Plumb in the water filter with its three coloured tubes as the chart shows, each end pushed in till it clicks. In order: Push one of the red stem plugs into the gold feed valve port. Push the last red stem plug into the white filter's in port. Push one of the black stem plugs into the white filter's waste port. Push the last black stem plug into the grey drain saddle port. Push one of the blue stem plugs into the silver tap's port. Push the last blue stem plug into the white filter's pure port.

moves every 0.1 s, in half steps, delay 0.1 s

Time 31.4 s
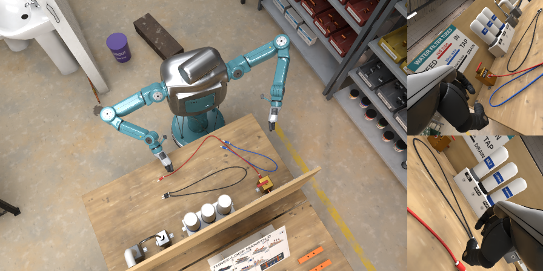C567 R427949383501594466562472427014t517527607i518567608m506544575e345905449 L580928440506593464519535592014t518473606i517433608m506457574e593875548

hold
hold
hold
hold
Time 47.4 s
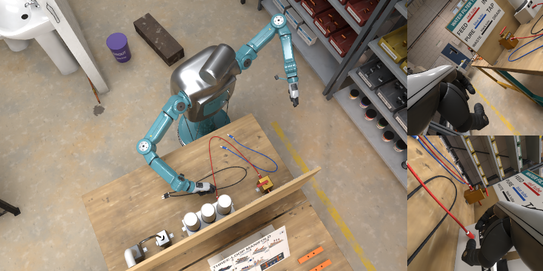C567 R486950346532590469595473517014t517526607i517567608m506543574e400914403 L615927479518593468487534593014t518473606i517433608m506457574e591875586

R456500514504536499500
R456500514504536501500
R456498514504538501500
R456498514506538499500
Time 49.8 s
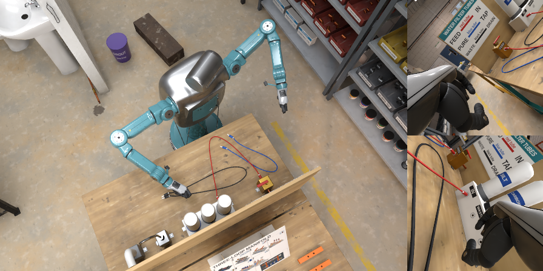C567 R451950342514592462591473470014t517526607i517567608m506543574e367889406 L598927468518593468487534593014t518473606i517433608m506457574e575875575

R484504502502514500500
R470506504502528498500
R466506505502534498500
R466506503503534495500
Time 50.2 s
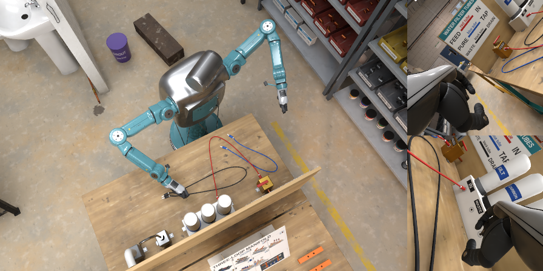C567 R447951342510592462587473458014t517526607i517567608m506543574e366887408 L598927468518593468487534593014t518473606i517433608m506457574e575875575

R466508503503534495500
R466508503504534497500
R466506503502534498500
R466506503502534498500
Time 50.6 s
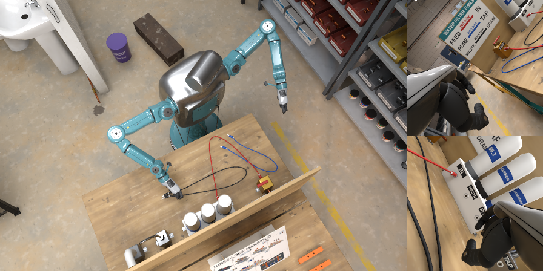C567 R439952343503593462572472437014t517526607i517567608m506543574e363887412 L598927468518593468487534593014t518473606i517433608m506457574e575875575

R466506503501536496500
R466506503503536495500
R466506503504534497500
R466506503504532497500
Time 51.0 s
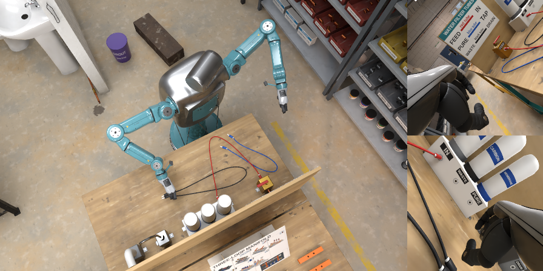C567 R432953343496593464553471420014t517526607i517567608m506543574e362887414 L598927468518593468487534593014t518473606i517433608m506457574e575875575

R466508503502534498500
R466508503502532500500
R480504503502520500500
hold
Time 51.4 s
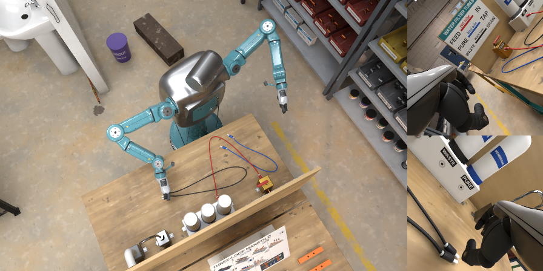C567 R424955344489594467532472410014t517526607i517567608m506543574e362888414 L598927468518593468487534593014t518473606i517433608m506457574e575875575

R500500500
hold
R500504498
R504522487506496503500
R507540479513492506500
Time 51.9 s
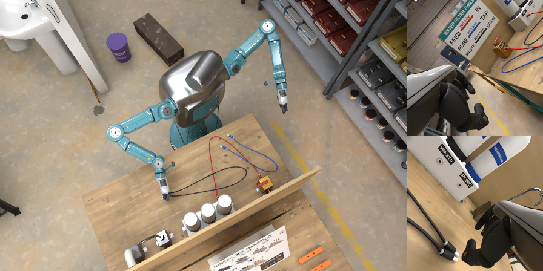C567 R424955344489594468531472409014t517526607i517567608m506543574e362888414 L598927468518593468487534593014t518473606i517433608m506457574e575875575

R506536483519492509500
R503520492524496515500
R501510496527500516500
R502512498529500516500
